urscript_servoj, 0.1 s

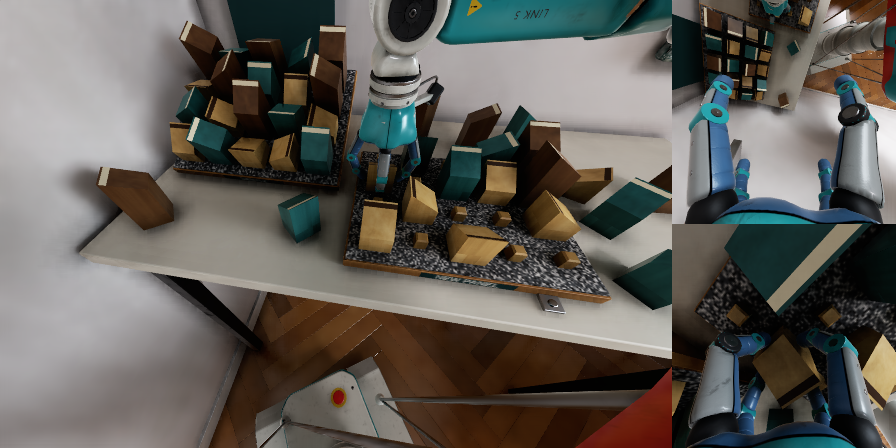R joints 48 47 -63 107 -121 90 98, 408 -224 40, 4 -7 -100, -84 53 -7, 43, tips 0 -28 123, 27 0 123, 0 28 123, -29 0 123. L joints 129 26 -84 53 -53 106 -95, 449 14 515, 0 0 -100, -89 -45 0, 126, tips 0 73 123, 73 0 123, 0 -73 123, -73 0 123. Torso joints 492. Base. Head -23 50. Camera 148 -30 281, 59 -25 -77, -39 -92 0
servoj([0.8449, 0.8180, -1.0944, 1.8761, -2.1056, 1.5642, 1.7155]) # right
rq_move(168) # right
set_thumb([0.000, -0.028, 0.123]) # right
set_index([0.027, 0.000, 0.123]) # right
set_middle([0.000, 0.028, 0.123]) # right
set_ring([-0.029, 0.000, 0.123]) # right
servoj([2.2481, 0.4553, -1.4711, 0.9304, -0.9268, 1.8472, -1.6615]) # left
rq_move(0) # left
set_thumb([0.000, 0.073, 0.123]) # left
set_index([0.073, 0.000, 0.123]) # left
set_middle([0.000, -0.073, 0.123]) # left
set_ring([-0.073, 0.000, 0.123]) # left
set_torso([0.492])
set_base([0.000, 0.000, 0.0000])
set_head([-0.3974, 0.8713])

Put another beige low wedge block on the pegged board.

servoj([0.8863, 0.8387, -1.0610, 1.9239, -2.0494, 1.6187, 1.7249]) # right
rq_move(157) # right
set_thumb([0.000, -0.030, 0.123]) # right
set_index([0.030, 0.000, 0.123]) # right
set_middle([0.000, 0.031, 0.123]) # right
set_ring([-0.032, 0.000, 0.123]) # right
set_base([0.000, 0.000, -0.0003])
set_head([-0.3955, 0.8699])
